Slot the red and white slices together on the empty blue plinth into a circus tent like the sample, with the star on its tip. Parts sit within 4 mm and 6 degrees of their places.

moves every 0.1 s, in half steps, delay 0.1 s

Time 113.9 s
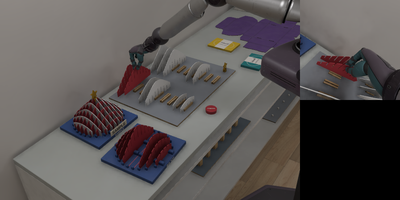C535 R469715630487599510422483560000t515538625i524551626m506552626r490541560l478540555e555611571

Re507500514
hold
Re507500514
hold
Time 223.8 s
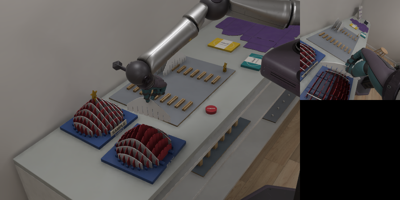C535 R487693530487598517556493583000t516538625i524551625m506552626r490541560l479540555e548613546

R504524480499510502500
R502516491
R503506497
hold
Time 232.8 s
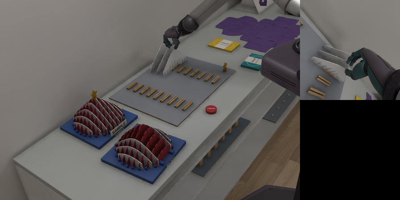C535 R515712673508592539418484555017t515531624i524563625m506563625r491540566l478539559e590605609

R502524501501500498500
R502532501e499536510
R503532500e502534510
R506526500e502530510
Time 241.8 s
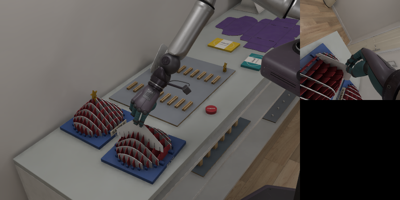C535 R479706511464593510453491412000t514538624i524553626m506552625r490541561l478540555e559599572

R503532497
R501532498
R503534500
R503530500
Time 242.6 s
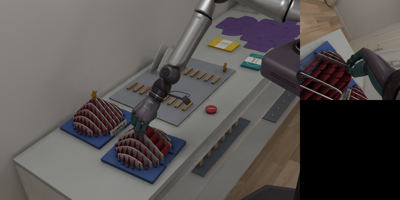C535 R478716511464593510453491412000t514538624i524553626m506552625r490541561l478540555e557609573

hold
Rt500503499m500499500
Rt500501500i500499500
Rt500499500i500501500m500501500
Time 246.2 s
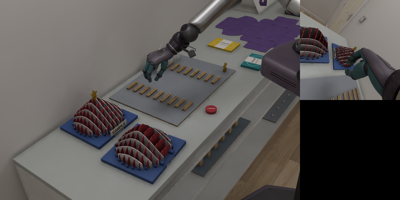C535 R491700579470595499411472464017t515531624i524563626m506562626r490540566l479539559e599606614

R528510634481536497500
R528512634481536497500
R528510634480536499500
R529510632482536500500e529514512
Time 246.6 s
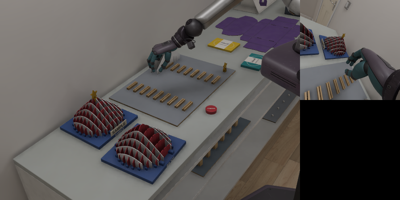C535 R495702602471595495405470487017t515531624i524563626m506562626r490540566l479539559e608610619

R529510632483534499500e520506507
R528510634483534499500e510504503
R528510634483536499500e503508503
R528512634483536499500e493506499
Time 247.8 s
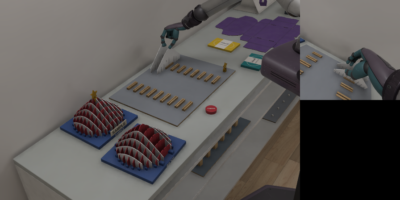C535 R508708669467593483417480552017t515531624i524563626m506562626r490540566l479539559e604618619

R513516556493516499500
R508514533497510500500
R505508515
R503502505500502500500
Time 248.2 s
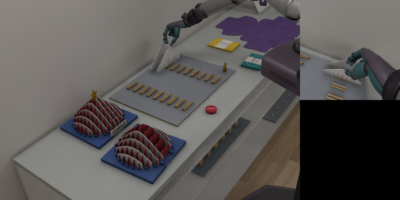C535 R511712683465592481425484564017t515531624i524563626m506562626r490540566l479539559e600626618

hold
hold
hold
hold
hold
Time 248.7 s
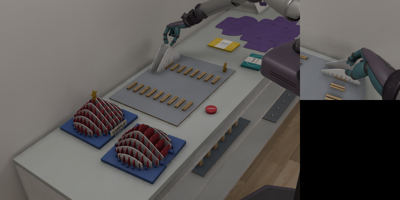C535 R511712684465592481425485564017t515531624i524563626m506562626r490540566l479539559e599627617

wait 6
R504512498
R505524497
R505532497500502500500
R503530497
R501526498
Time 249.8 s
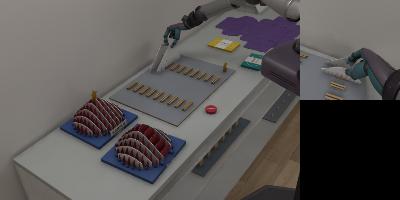C535 R511716684465592481425485565017t515531624i524563626m506562626r490540566l479539559e599630617

R500520500502500501500
R500512500
hold
hold
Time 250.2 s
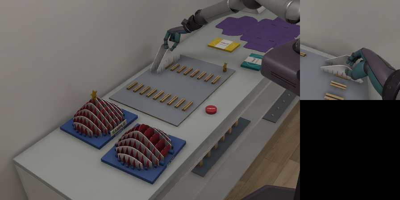C535 R511720684465592481426484565017t515531624i524563626m506562626r490540566l479539559e598634617

Rt500506500i500494500m500495500
hold
Ri500493500m500494500
Rt500505500i500493500m500494500
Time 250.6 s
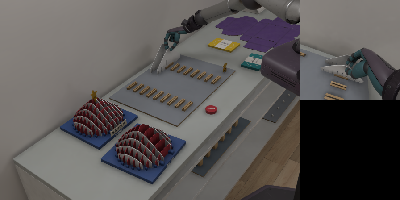C535 R511720684464592482426484565012t515533625i524560626m506560626r490540566l479539559e598635617

Rt500505500i500493500m500494500
Rt500505500m500495500
Rt500502499i499496499m500499499
R503490497t501506498i499497499m500499499r500501499l500500499
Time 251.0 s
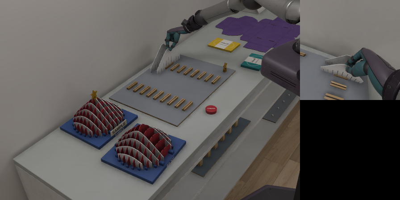C535 R511720684464592482426484565000t515538625i524552626m506553626r490540566l479539559e598635617

R503482497r500500497l501500497
R503474500m500498499
R503470500r500500497
R503472500r500501498l500501498
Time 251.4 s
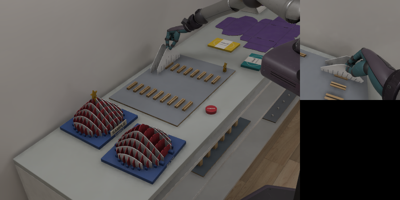C535 R511719684464592482426484565000t515539625i524552626m506553626r490540564l479539558e599632617

R503476497
R503484497
hold
hold
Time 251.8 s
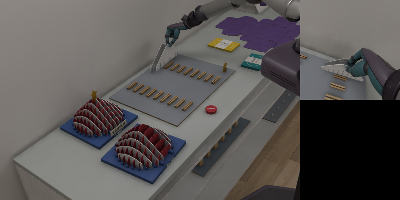C535 R511714684464592482426484565000t515539625i524552626m506553626r490541561l479540555e599629618

hold
R501500496
R499502492500502500500
R496492473500506500500
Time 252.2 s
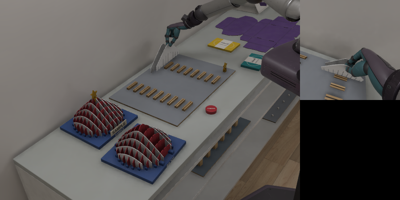C535 R511714684464592482426484565000t515539625i524552626m506553626r490541561l479540555e599629618

R495480451498512499500
R492468420497522500500
R489466393497528500500
R484468374497532500500
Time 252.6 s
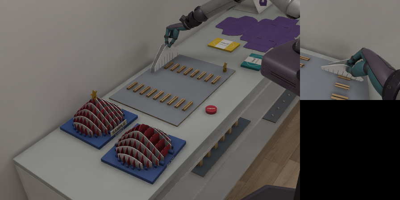C535 R509712678463592483430485570000t515539625i524552626m506553626r490541561l479540555e602619618

R484470365497534497500
R482472361497534497500
R482472361497534497500e502472494
R482474361497534497500
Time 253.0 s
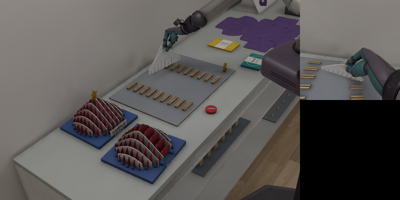C535 R507707659461591489443486581000t515539625i524552626m506553626r490541561l479540555e608608618

R481474363496536499500
R481474363498536499500
R481476363498536499500e437486470
R481476363498536499500
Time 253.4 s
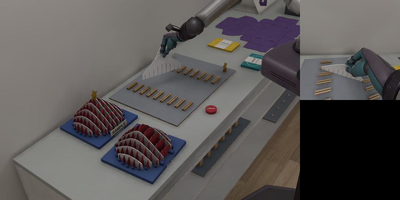C535 R502702632460591496464488593000t515539625i524552626m506553626r490541561l479540555e604604616

R481476363496536499500
R479474364496536499500
R479474364496536499500
R479474364497536497500e407510439
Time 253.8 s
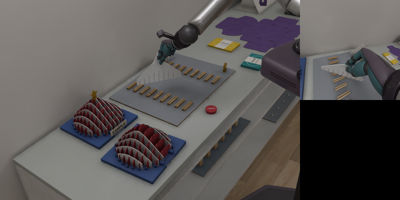C535 R499698609460592503485490598000t515539625i524552626m506553626r490541561l479540555e591602609

R481476363497536497500
R479476361497536497500
R479476361497536500500
R478476363497536500500
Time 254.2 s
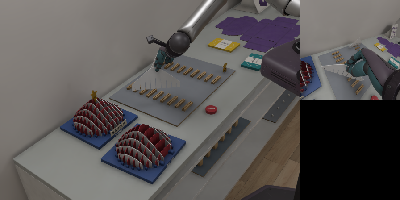C535 R495694586462592510506492599000t515539625i524552626m506553626r490541561l479540555e576603598

R479474364497536500500
R479476364497536497500
R481474363497536497500
R481476363497536497500e436512372
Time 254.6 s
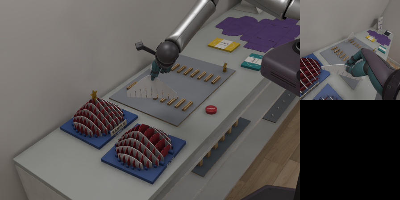C535 R492690565465592516524493597000t515539625i524552626m506553626r490541561l479540555e562607582

R482478364497536500500e445496355
R481480368497534500500e455486343
R482482374497532500500e466492342
R484490389497528500500e477512364
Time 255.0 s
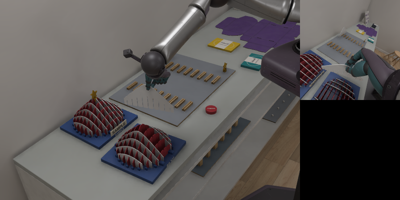C535 R488686539470593522547494588000t515539625i524552626m506553626r490541561l479540555e551607558

R487498407497524500500
R492506438497516500500
R497512463
R500510484500504500500
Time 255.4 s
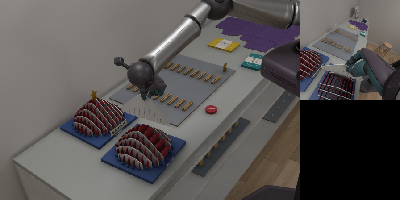C535 R485686523474593525560495580000t515539625i524552626m506553626r490541561l479540555e548610538

hold
hold
hold
hold
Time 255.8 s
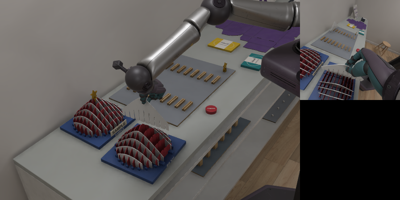C535 R485687521475593525561495579000t515539625i524552626m506553626r490541561l479540555e548613536

hold
hold
R503498503
hold
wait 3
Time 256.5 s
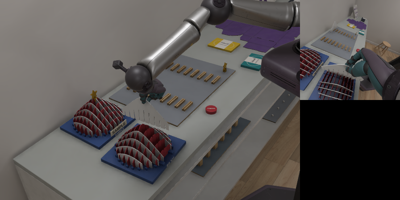C535 R485687521475593525561495579000t515539625i524552626m506553626r490541561l479540555e548613536

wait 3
R503500497503500503500
R503504497506498502500
R503508497
R503508500
R503510500
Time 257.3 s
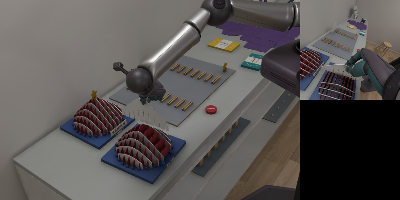C535 R484688521474593527561494579000t515539625i524552626m506553626r490541561l479540555e548613535

R503514500
R503518500
R503520500
R504524498
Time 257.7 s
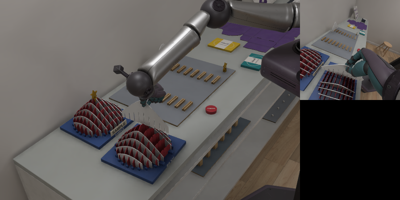C535 R484690521474593527561494579000t515539625i524552626m506553626r490541561l479540555e547615535

R504528498
R504532498
R501532498
R501532498
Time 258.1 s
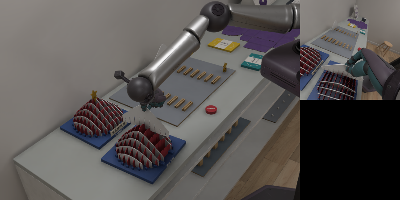C535 R484695521474593527561494579000t515539625i524552626m506553626r490541561l479540555e547618534

R503532500
R503532500
R503532500
R503532500
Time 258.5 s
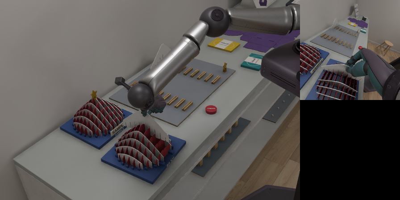C535 R484702520474593527561494579000t515539625i524552626m506553626r490541561l479540555e547622533

R503532500
R504532501
R503532503
R503532503
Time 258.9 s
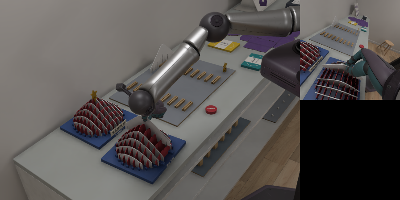C535 R484708521474593527561494579000t515539625i524552626m506553626r490541561l479540555e546626531

R502532501
R503534500
R503530500
R503520500
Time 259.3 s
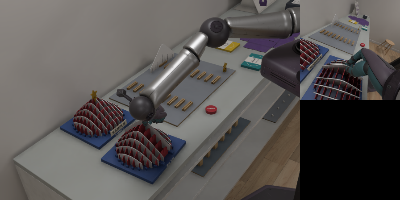C535 R484714521474593527561494579000t515539625i524552626m506553626r490541561l479540555e546630530

R503508500
R503500500
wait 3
Re502500486
Re502490476
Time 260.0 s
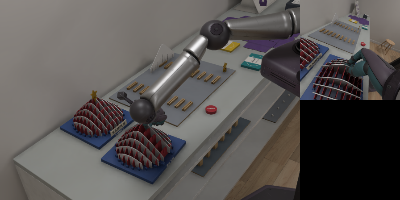C535 R484716521474593527561494579000t515539625i524552626m506553626r490541561l479540555e547632530

Re504480464
Re505474457
Re506474456
Re505472454
Re505472454
Rt501504498i500498499m500499499e506472453
Rt500501500i500499500m500499500e506472453
Rt500499500i500501500m500501500e506470453
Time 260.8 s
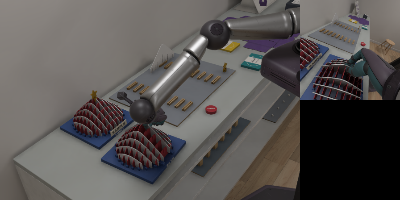C535 R484716521474593527561494579000t515539624i524552626m506553626r490541561l479540555e547632529

Rt500497500i500503500m500503500e506470453
Rt500495500i500505500m500505500e506470453
Rt500491500i500515501m500509500r500500502l500500502e506470453
Rt500495500i499509500m500507500l500499502e506470453
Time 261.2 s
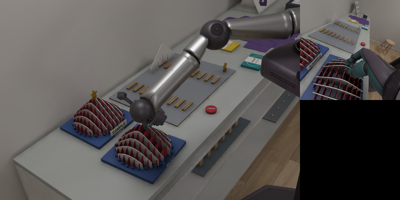C535 R484716521474593527561494579007t515535625i524556626m506557626r490541561l479540555e547632529

Ri499504499r500500502l500499503e506470453
Rm500501500r500500502e506470453
Rr500500502e506470453
Rr500500502l501500501e506470453
Re506470453
Re506470453
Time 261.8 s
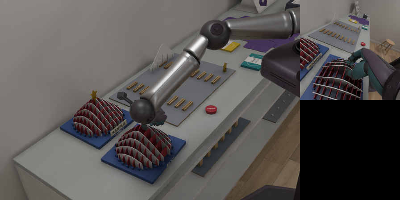C535 R484716521474593527561494579017t515531625i523563626m506563626r490541565l479539559e547632529

Re506470453
R503496500
R503486500
R503474500
R503452505
R505434515501496498500
R506424536503492497500e520366449
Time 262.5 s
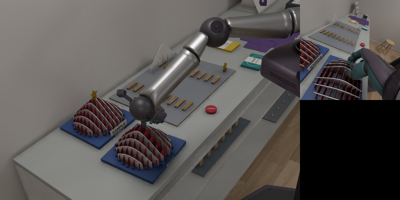C535 R484712521474593527561494579017t515531625i523563626m506563626r490541566l479539559e546629530

R509426557503486497500e528344440
R510432590502478494500e531344463
R513436624502474494500
R517462641503470490500
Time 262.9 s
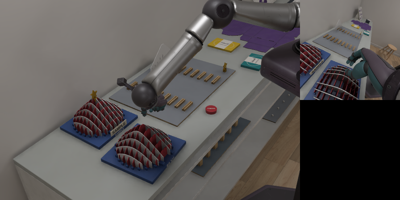C535 R485701528473593527554491584017t515531625i523563626m506563626r490541566l479539559e549608526

R517484641503468490500
R515498636503466490500
R516504635505466491500
R518506633505464491500
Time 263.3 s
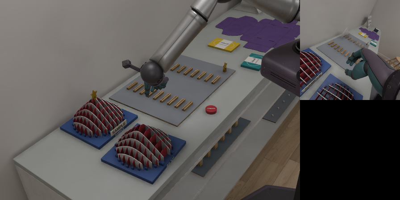C535 R487697552474594523536487592017t515531625i523563626m506563626r490541566l479539559e553593538

R518504636505464491500e520470559
R518504636505464491500
R516506635505466491500
R516506635505466491500
